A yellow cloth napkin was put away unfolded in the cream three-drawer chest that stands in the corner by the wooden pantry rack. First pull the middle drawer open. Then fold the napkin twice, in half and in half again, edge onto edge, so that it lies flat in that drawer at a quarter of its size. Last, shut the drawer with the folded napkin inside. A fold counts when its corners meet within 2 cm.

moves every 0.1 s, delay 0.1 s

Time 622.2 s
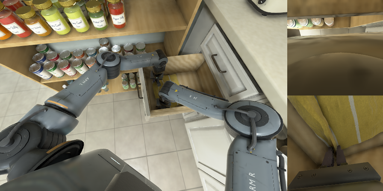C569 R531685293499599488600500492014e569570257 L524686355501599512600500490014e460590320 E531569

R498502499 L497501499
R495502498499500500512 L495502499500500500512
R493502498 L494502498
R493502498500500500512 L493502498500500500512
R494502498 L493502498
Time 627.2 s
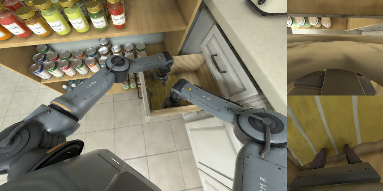C569 R548686297500600490600500502060e578573252 L531686356500599516600500497087e470591315 E531569

R499495498 L499495499
R499487498 L499486500
R500479500 L503478502
R501476501500500500512 L508475503500500499484
R501478500 L513478502
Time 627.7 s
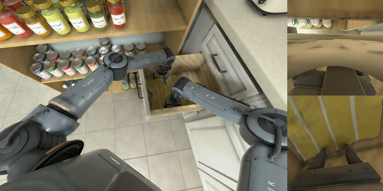C569 R548677297500600490600500502060e580568251 L533676356501599516600499497088e469586317 E531569

R500483499 L514483502
R500490499 L512491501
L507497501
L503500501
hold
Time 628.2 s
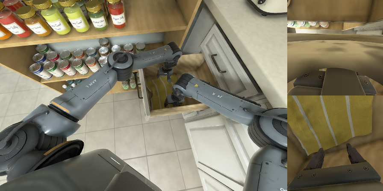C569 R548673297500599490600500502072e581564250 L538673357501599515600500497072e475584314 E531569

hold
L500500499
hold
hold
hold
R501500501501504500500 L499502501500498500500
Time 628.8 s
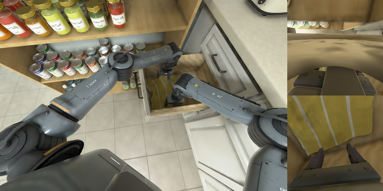C569 R548673297500599490600500502072e581565250 L538673357501599515600500497072e475584314 E531569

R502500501501508500500 L497505501501496500500
R504501500502513500500 L496508500501494500500
R504501501502516500500 L495510501501492500500
R503500501502515500500 L497514501501490501500
R502500501502513500500 L498517501502488501500
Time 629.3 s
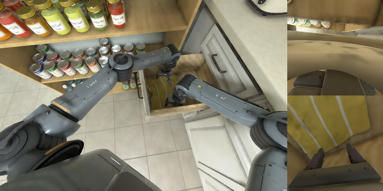C569 R549673298498600494598500479072e585567248 L536678357498599517599500510072e477587312 E531569

R502500500501510499500 L499516500502489500500
R500500500501506499500 L499513499501492500500
R498500501501503500500 L499506501501496500500
hold
hold
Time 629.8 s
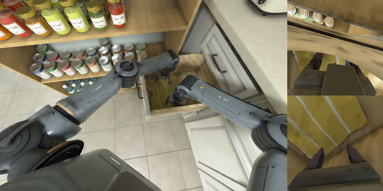C569 R550673298498600495595500468072e586567247 L535683357496598519597500523072e480590309 E531569

L500500500
L500500500500499500500
L502501500500498500500
R501500500 L503502499501497500500
L503504499502497501500
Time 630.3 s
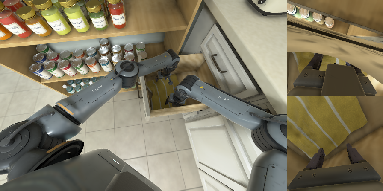C569 R550673298498600495595500468072e586567247 L536683357495598519597500525072e481591308 E531569

L503507500502497501500
L502507500
L500505500
L499504500
hold
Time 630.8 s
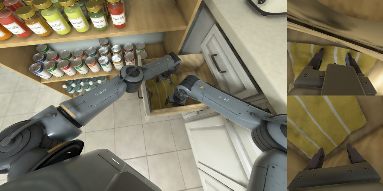C569 R550673298498600495595500468072e586567247 L537685357494598521596500528072e485592304 E531569

L499504500500500500490
hold
hold
hold
hold
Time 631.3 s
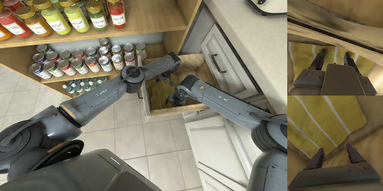C569 R550673298498600495595500468072e586568247 L537685357494598521596500528062e486592303 E531569

hold
L499504499500500500490
L499503499
L499503499500500500490
L499504499
L499504499500500500490
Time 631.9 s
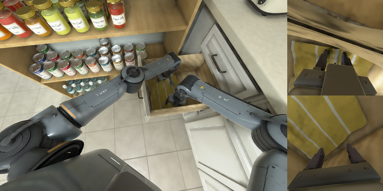C569 R550673298498600495595500468072e586567247 L537685357494598521596500528042e486592303 E531569

L499503499e496505502
L499503499500500500490
L499504499500500500490
L500503499500500500490
L500502499500500500490
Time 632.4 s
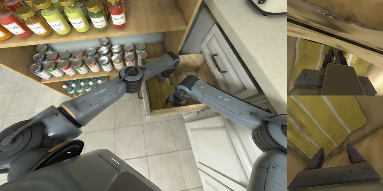C569 R550673298498600496595500468072e586567247 L537685358494598521596500529016e485593303 E531569

L500502499500501500493
L499502499500501500494
L499501499500500500495
L499500499
hold
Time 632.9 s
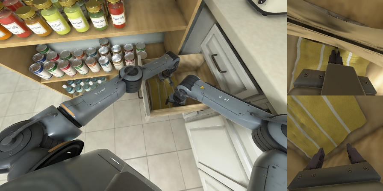C569 R550673298498600495595500468072e586567247 L537685357494598520596500528003e484593304 E531569

hold
L500501500
hold
hold
hold
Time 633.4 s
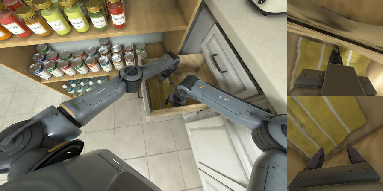C569 R550673298498600495595500468072e586567247 L537685357494598520596500528002e485593304 E531569

hold
R499501500500497500500 L500500500500503498500
R499503500499494500500 L500498500499507497500
R497504502499492500500 L498496500498511495500
R497505502499489500500 L499494499498513493500
R497506501499487500500 L498494499498513493500
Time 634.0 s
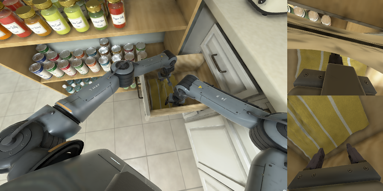C569 R549674298499600494598500480072e584568248 L537684357504598519599494514002e471593314 E531569

R498508500500486500500e494497505 L499495499499512494500
R499510500500485500500 L500497499499509496500
R500511500500484500500 L501499499500505497500
R500513501501483500500 L500499500500504498500
R499513501501483500500 L500499500500503498500
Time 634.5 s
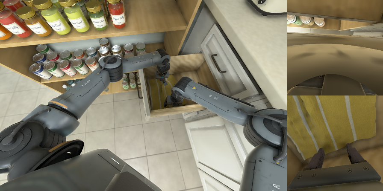C569 R548680298501600494599500510072e580568251 L536682357514598516599486499002e462594318 E531569

R499510501501487500500 L500499501501502498500
R499506501501491500500 L500500500501502498500
R500503500
R500501500500499500500
hold
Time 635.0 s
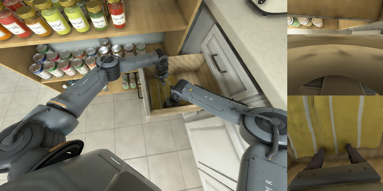C569 R548684299502600495597500525072e578569252 L536682357517597517599484496002e459594319 E531569

hold
R500500500
hold
R501501500
R501503500
R501506500
R500507500
R499506500
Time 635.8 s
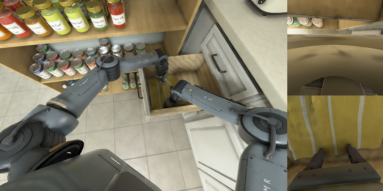C569 R548686299502600495597500525072e578571252 L536682357517597517599484496002e459594319 E531569

R500505500
hold
R500505499500500500490
hold
hold
hold
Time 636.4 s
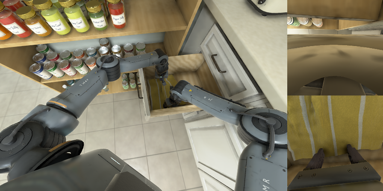C569 R548686299501600496597500525063e578571252 L536682357517597517599484496002e459594319 E531569

hold
hold
R499504499499500500490
hold
R499504498500500500490
hold
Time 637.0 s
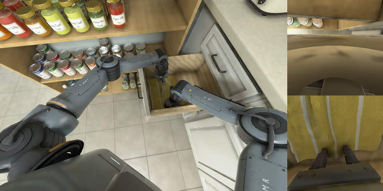C569 R548686299501600496597500525045e578571252 L536682357517597517599484496002e459594319 E531569

R500504498499500500490
R500504498499500500490
R499504498499500500490
R499504498499500500490
R499504497499500500490
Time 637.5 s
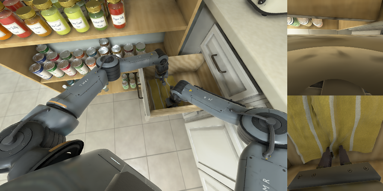C569 R548686299501600496597500525023e578571252 L536682357517597517599484496002e459594319 E531569

R499503497499500500490
R500502498499500500493
R500502498500500500493
hold
R500501498499500500495
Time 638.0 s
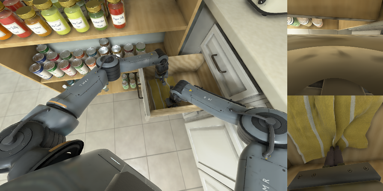C569 R548686299501600496597500525004e579571252 L536682357517597517599484496002e459594319 E531569

hold
R499501499
hold
hold
R499497499500501500500 L500498500
R499493499499503500500 L501495500
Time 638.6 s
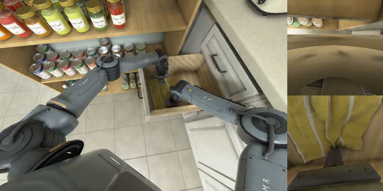C569 R548685299501600495597500524002e578571252 L536682357517597517599484496002e459594319 E531569

R500487499499505500500 L501490500
R500482499498506500500 L501487500
R500480499498507501500 L502486500
R500481499498507501500 L502487500501500499500
R501485499498505500500 L502490500
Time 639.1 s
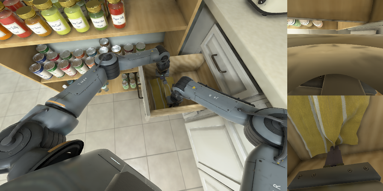C569 R548675298499600492599501512002e580566250 L537674357517597518598483496002e458591320 E531569

R499489499499504500500 L501494500
L500497500
Le500497501
hold
R500500500
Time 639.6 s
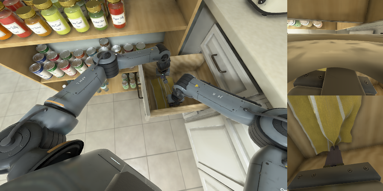C569 R548673298499600492600502509002e581564250 L537673356517597518598483496002e458590321 E531569

hold
R500499500 L500499500
R501495500 L501496500
R501490500499501500500 L502490500501501499500
R502483499499502499500 L503483500
R502478499499502499500 L503478501501501499500
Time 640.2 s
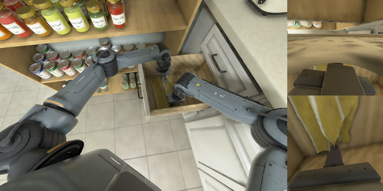C569 R548669298500600491600501508002e581562249 L538669356518597518598482495002e457588322 E531569

R502475498498502499500 L504475500501501498500
R503474499498503499500 L505473500501501498500
R505474499498502498500e499481497 L507474500501501498500
R509475500499501497500e498481497 L510475501501501497500
R513477501499501495500e498482497 L514477502501502495500e500487503
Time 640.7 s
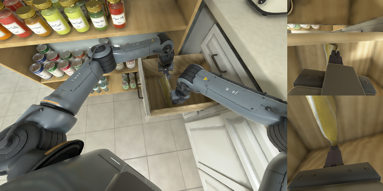C569 R551654297503599489600498505002e582552248 L542654357523595520597478493002e456582323 E531569

R515479501500501494500e497484497 L517479502501502494500e500491500
R516480502500501494500 L517480503502502494500e501492501
R516482502500501494500 L517482502502502494500e501495500
R512486501 L513486502501502496500e501498499
R507491501500500497500 L508492501501501497500e501499500
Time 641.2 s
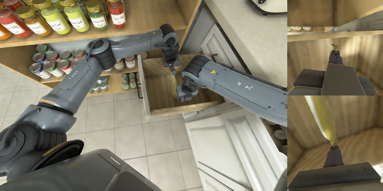C569 R559645298512599489599488503002e580545246 L550644358533592521594469489002e457579323 E531569

L504497500e499498501
R500499499 Le500499500
hold
hold
hold
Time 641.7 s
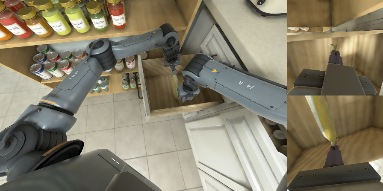C569 R560644298514598489599487503002e580544246 L551644358535591522594467488002e457579323 E531569

R500500500
hold
hold
hold
hold
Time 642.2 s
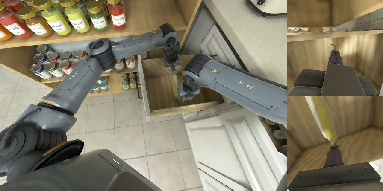C569 R560644298514598489599487503002e580544246 L551644358535591522594467488002e457579323 E531569

hold
hold
hold
hold
hold
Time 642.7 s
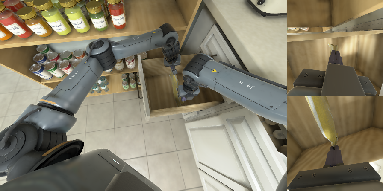C569 R560644298514598489599487503002e580544246 L551644358535591522594467488002e457579323 E531569

hold
hold
hold
hold
hold
hold
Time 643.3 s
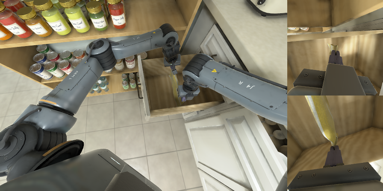C569 R560644298514598489599487503002e580544246 L551644358535591522594467488002e457579323 E531569

R496501499500500501500 L495499500500500502500
R490501499500500502500 L489498499499500504500
R484502498500501503500 L484497498499499505500
R479503497500501504500 L479497497499499507500
R478503497500500504500 L477497496498499508500
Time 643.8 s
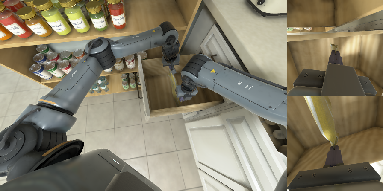C569 R554645298510599489599490503002e580545247 L546643357529594521596473489002e455577324 E531569

R478503497500500504500 L477497496498499508500e498489502
R478503497499500504500 L477497496498499508500e496484502
R478503497499501504500 L477497496498499508500e498483502
R479502498500501505500 L478497497498499508500e498483501
R481502497500500504500 L481497497498499507500e499485500
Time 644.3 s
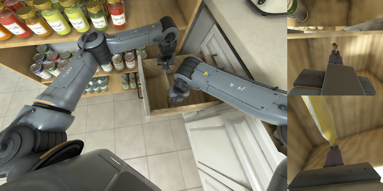C569 R542646296502599488600498502002e579548248 L533641355514597518599487492002e453569325 E531569

R488501498500500502500 L487497498499499505500e499490500
R494501499500500501500 L493499499
L497500500500500501500
L500501500
R503503500 L504503500
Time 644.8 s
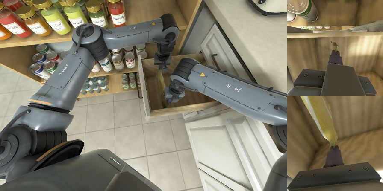C569 R538646295499599488600501503002e579548249 L528640354508598517600493493002e453566325 E531569

R507506501 L507506501500500498500
R513511502500500499500 L513511502501500496500
R517515503500500498500 L517515503501500494500
R519516503500500497500 L520517502501501493500
R520517503501500497500 L520517502501501493500
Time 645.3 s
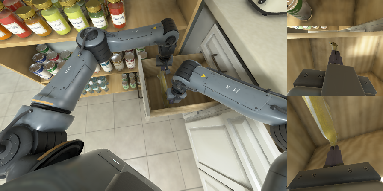C569 R544652296501599488600499503002e580551249 L534645355514597517599487493002e455571325 E531569

R519517502 L519516503502501493500
R516516502500500498500 L516516503501501494500
R508516501500500499500 L508516501
R499515500500500502500 L499515500
R494514499500501503500 L493514499500500502500
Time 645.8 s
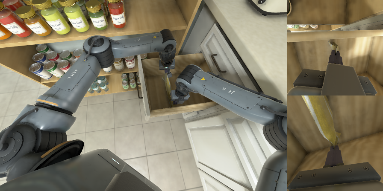C569 R551662297503599488600498503002e581557249 L542655356523595518597478491002e456577324 E531569

R491514499500501503500 L490514499500499503500
R492511499500500503500 L492511499500499503500
R494508499 L494508499500500502500
hold
R499501500 L499501500
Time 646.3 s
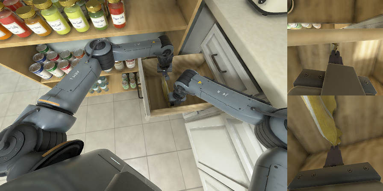C569 R547667297499599488600501503002e581561250 L538661355519596518598482492002e455579324 E531569

hold
hold
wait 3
R500499500
R500496500 L500497500
R501492500 L501492501
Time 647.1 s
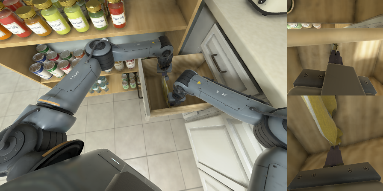C569 R547666297499599488600501503002e581560250 L538660355519596518598482492002e455579324 E531569

R503486500 L503486501e500490500
R504480501500500499500 L505482501500500499500e502486501
R505476501500500498500e499482497 L505479501500500498500e499488501
R504475500e499480497 L504478500
R504476501500500499500 L503478501500500499500
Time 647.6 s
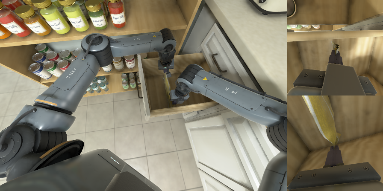C569 R550654297501599488600499503002e582553248 L540649356521596519598480492002e455573324 E531569

R504479500500500499500 L504481501500500499500
R503480500500500499500 L503482500500500499500
R502481500 L502484500
R501486500500500499500 L502488501500500499500
R502491500 L502493500
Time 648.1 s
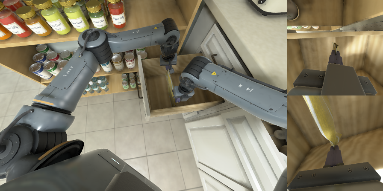C569 R551645297503599489600498503002e582546246 L542641356523596519597478492002e456569324 E531569

L500497500
R500499500
hold
hold
hold
